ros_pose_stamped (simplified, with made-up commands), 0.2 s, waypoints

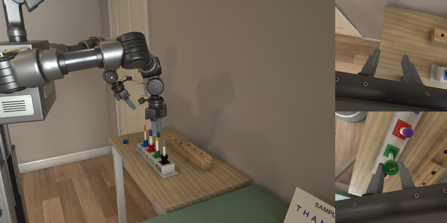R 555 -68 153, 0 0 -100, 64 77 0, 29. L 500 329 175, 52 9 -85, 16 -99 0, 45. Base. Camera 325 -1184 582, 23 93 -28, 97 -25 -2
right_pose: {position: {x: 0.5555, y: -0.0678, z: 0.1527}, orientation: {x: -0.342, y: -0.940, z: 0.001, w: 0.001}}
right_gripper: {position: 0.0294}
left_pose: {position: {x: 0.5004, y: 0.3286, z: 0.1751}, orientation: {x: -0.958, y: -0.077, z: -0.274, w: 0.023}}
left_gripper: {position: 0.0452}
base: {forward: 0.0000, left: 0.0000, turn_left: 0.000}

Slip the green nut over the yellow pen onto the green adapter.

right_pose: {position: {x: 0.5558, y: -0.0683, z: 0.1288}, orientation: {x: -0.343, y: -0.939, z: 0.001, w: 0.000}}
right_gripper: {position: 0.0256}
base: {forward: 0.0001, left: 0.0000, turn_left: 0.000}
